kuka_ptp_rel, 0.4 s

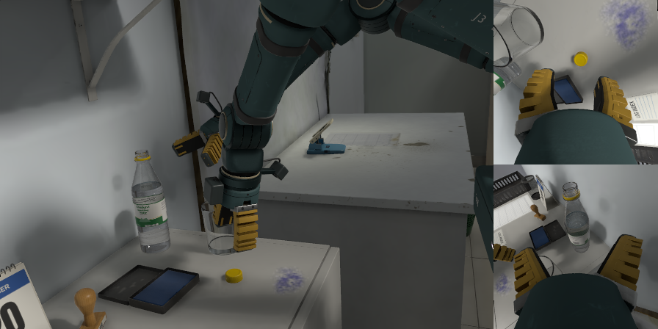R joints 8 55 6 79 71 35 55, 747 -69 179, 51 75 -42, 83 -56 -1, 87. L joints 6 46 15 105 120 -32 100, 587 104 95, 23 -8 -97, -69 69 -22, 57. Torso joints 106. Camera 298 774 427, 34 -90 -28, -94 -33 -8

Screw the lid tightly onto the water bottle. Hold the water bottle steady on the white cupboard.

R: PTP_REL {A1 -0.19, A2 0.89, A3 0.04, A4 -0.88, A5 -0.04, A6 -0.22, A7 -0.23}
L: PTP_REL {A1 -0.20, A2 1.63, A3 0.06, A4 -1.87, A5 2.03, A6 -2.27, A7 0.90}
L: GRIP(56.0)
